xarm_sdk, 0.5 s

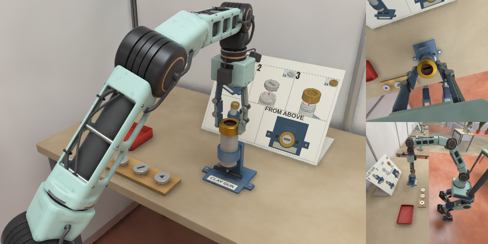R 595 90 190, 0 0 -100, 21 -98 0, 57. Base. Camera -74 -488 672, 58 66 -48, 75 -66 -2
arm.set_servo_cartesian([595.1, 90.2, 190.1, 180.0, 0.3, 12.3])
arm.set_gripper_position(354)
base.move(0.0, 0.0, 0.0)

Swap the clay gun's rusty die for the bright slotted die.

arm.set_servo_cartesian([595.1, 90.1, 190.1, 180.0, 0.3, 10.8])
arm.set_gripper_position(423)
base.move(-0.1, -0.2, 0.0)
